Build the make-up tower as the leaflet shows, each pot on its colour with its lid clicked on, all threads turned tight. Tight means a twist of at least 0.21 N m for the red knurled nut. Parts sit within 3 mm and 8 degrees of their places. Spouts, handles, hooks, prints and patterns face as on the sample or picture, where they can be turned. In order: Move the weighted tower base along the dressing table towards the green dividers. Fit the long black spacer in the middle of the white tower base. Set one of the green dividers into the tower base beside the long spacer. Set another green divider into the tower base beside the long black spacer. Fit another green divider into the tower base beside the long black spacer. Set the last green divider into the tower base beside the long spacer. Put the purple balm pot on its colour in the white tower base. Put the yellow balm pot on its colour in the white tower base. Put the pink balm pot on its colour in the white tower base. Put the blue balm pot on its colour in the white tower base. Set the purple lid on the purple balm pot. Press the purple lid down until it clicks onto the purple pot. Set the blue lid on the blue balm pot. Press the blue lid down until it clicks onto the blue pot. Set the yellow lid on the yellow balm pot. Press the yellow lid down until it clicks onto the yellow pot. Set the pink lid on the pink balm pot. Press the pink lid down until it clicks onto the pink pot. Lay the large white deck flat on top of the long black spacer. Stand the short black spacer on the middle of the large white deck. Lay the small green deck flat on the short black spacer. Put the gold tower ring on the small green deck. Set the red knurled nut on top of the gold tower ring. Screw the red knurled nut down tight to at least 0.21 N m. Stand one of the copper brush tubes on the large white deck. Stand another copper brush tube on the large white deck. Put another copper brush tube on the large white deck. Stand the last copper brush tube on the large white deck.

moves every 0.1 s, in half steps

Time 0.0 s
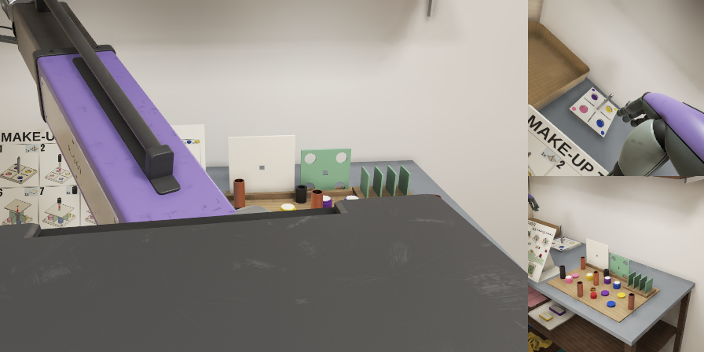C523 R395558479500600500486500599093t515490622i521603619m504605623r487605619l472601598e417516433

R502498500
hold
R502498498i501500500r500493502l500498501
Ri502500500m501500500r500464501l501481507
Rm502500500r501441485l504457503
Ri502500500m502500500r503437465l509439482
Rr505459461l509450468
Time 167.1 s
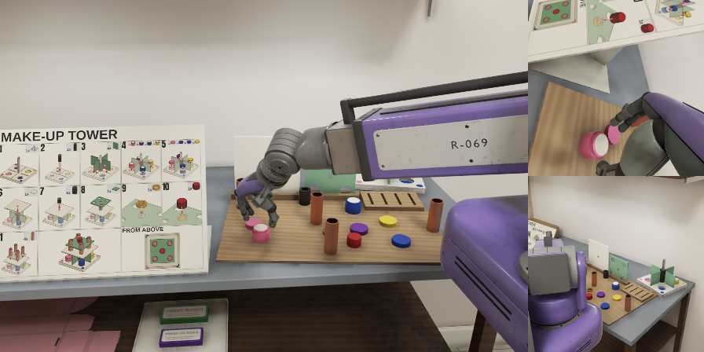C523 R497619471522594526423500563052t515515622i524581623m506581623r492531578l482532570e530563429

hold
hold
R502506502
R502514502
R502524500
R502530500t500501500m500498500
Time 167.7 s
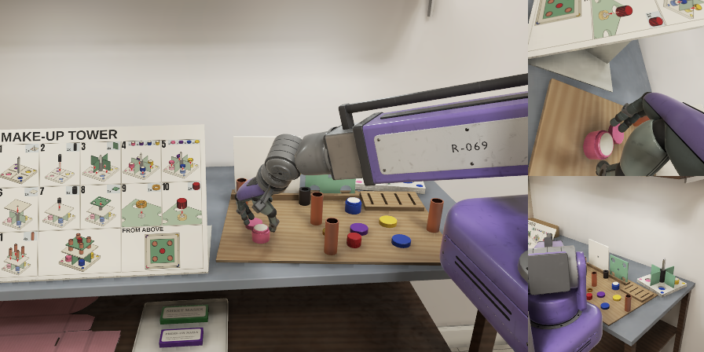C523 R497622471522594526423500563052t515515622i524581623m506581623r492531578l482532570e530566430

R502526500t500504500i500496500m500495500
R502518500
Rm500495500
Ri500496500m500495500
R502498500i500494500m500495500
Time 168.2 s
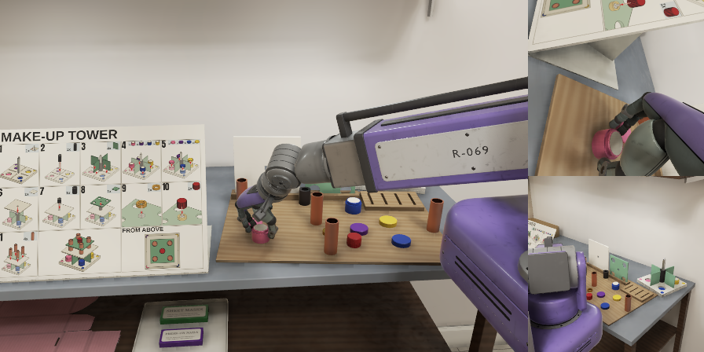C523 R497626471522594526423500563043t515518622i524577623m506575623r492531578l482532570e530570430

Rt500502500i500494500m500495500
Rt500502500i500494500m500495500
Rt500504500i500493500m500495500
Rt500499500i500493500m501500500
Rt500503500i500497500m500499500
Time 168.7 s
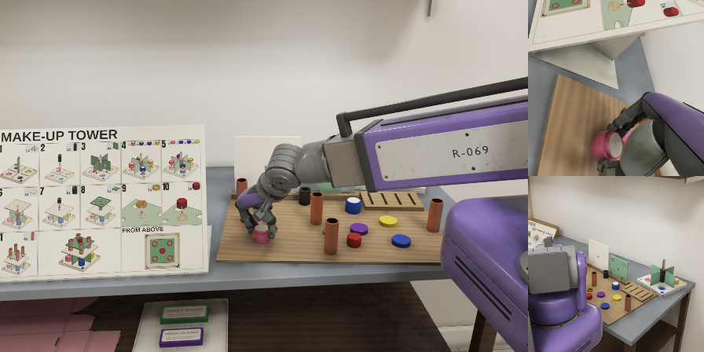C523 R497626471522594526423500563036t515518622i524568624m507569623r492531578l482532570e530570430

Rt501511498i499495499m500496499r500500497l501500498
Rt502519495i499493498m499492497r500499496l501499496
Rt502515497i499494499m500494498r500499496l502499496
R502492500t502516497i499491498m500492498r500499496l502499496
R502478500t501515497r500499496l502500496
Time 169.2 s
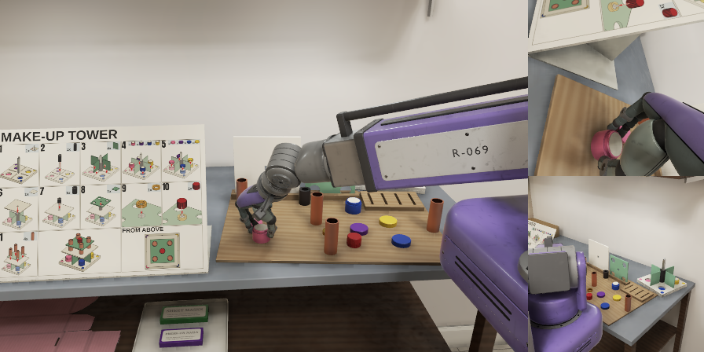C523 R497625471522594526423500563033t515520622i524568623m506569623r492530574l483531565e530569430

R502456502r500499496l501499496
R504434503t501517496r500499496l501499496
R514410512i498491498r500499496l500499496
R528394527500502500500m499492497r500499496
R544392547t502519495i498490498m499491497r500499496l500500498
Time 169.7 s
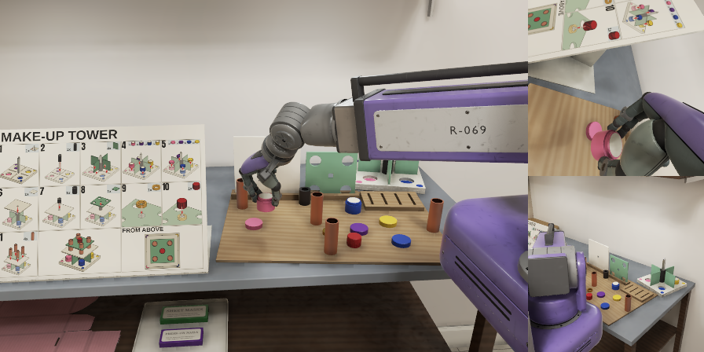C523 R499608474522594526423500564033t515520622i524568623m506568623r492529569l484530560e533555431

R559402565500504500500t502521495i499489498m500490497r500499496l500501498
R571422579502504500500r500500496
R582440586502504500500l500501499
R590458589502504500500m499490496
R595470592500506500500r500501497
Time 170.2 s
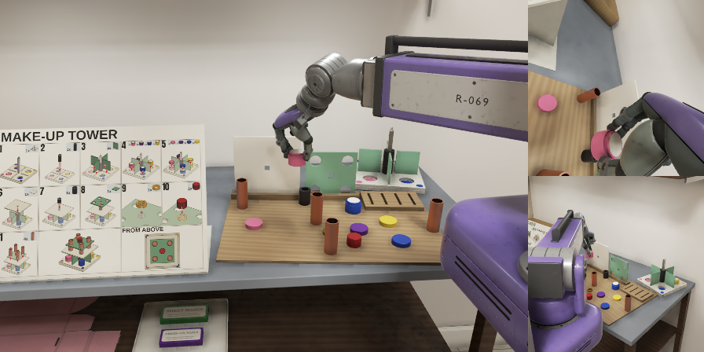C523 R520589495522594525425500566033t515521622i525568623m506568623r492528565l483531557e547540446

R599480592500506500500
R599490590502506500500
R601496592
R599502590502506498500
R599510590
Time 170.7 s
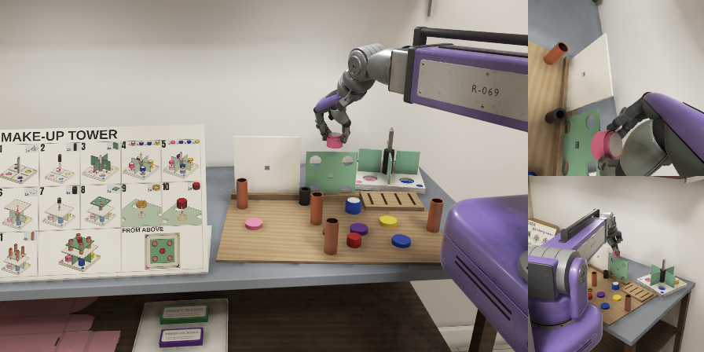C523 R542587516523594524428500569033t515520622i525568623m506568623r492529564l483531557e565538465

R597518590500506500500
R595530591502506500500
R590542587
R583560580502504498500
R574580571500504500500
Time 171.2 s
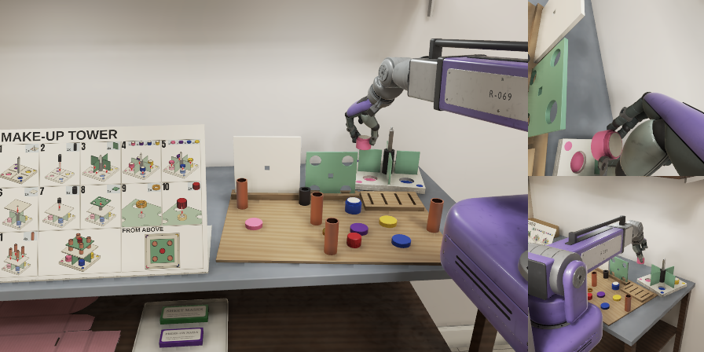C523 R567599541525594523431500572033t515520622i525568623m506568623r492529564l483531557e582546485

R558594555500504500500
R539604537
R521592519
R509568507
R504538499
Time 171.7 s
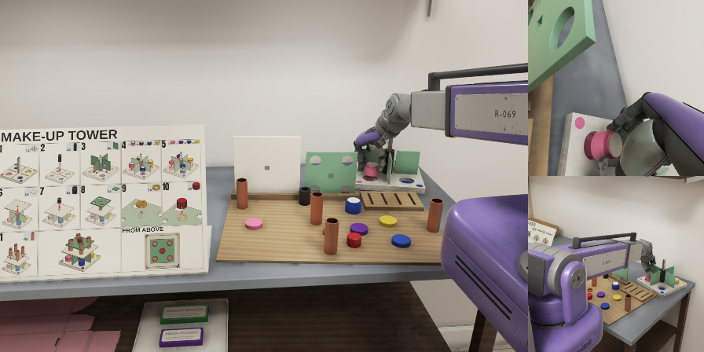C523 R574621548525594523432500573033t515520622i525568623m506568623r492529564l483531557e589565495

hold
hold
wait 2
Ri498488498
hold
hold
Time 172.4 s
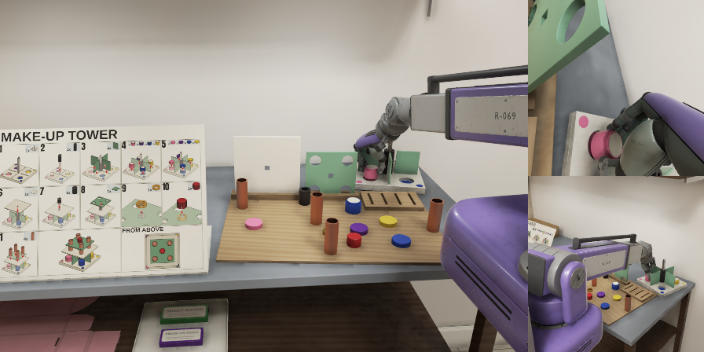C523 R574622548525594523432500573033t515520622i524568623m506568623r492529564l483531557e589567495

hold
R500498498
R498500500
R498502500
R500506500
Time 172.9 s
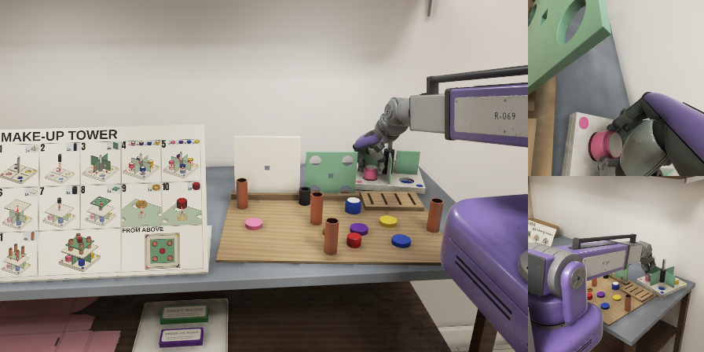C523 R574622548525594523432500573033t515520622i524568624m506568623r492529564l483531557e588567495

R502508500
R502510500
R502510500
R502510498
R502508498
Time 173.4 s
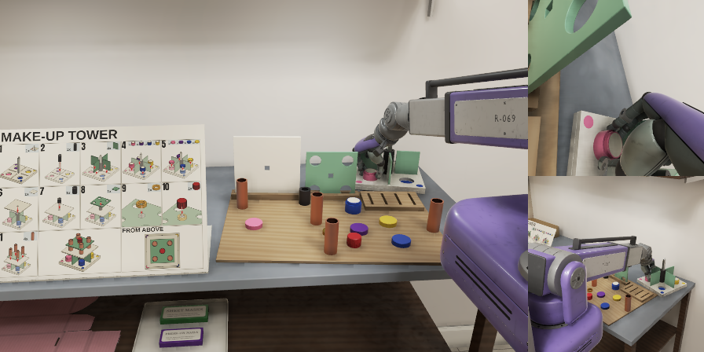C523 R574625548525594523432500573033t515520622i524568624m506568623r492529564l483531557e588570495

R502504498
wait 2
R502504500
R502506500
R502508500
hold
R502498500
hold
